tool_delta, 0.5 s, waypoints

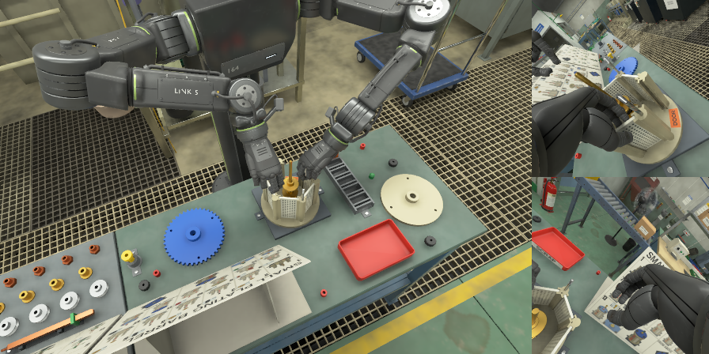R -20 582 387, 0 100 0, 40 0 -92, 17, tips 12 24 104, 20 54 105, 5 54 105, -9 34 55, -18 32 50. L 79 699 488, -5 100 -3, 89 5 46, 13, tips 12 -26 105, 20 -52 105, 5 -52 105, -8 -35 53, -18 -33 47. Base. Camera 824, -5 82 57, 100 6 0

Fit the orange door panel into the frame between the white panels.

R500500500500500500499t500500500i500500500r500500500l500500499 L499501478500500500508t500506500i500494500m500493500r500501502l500500501 B500500500
